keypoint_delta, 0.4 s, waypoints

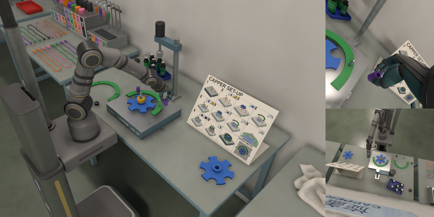R 25 893 1163, 0 100 -1, 79 0 62, 14, tips 13 25 104, 20 51 105, 6 52 105. Base. Camera 1082, 1 63 77, 100 -1 0

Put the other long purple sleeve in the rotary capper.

R464502566512500510489500495t501516495i498493498m500492497 B500500500
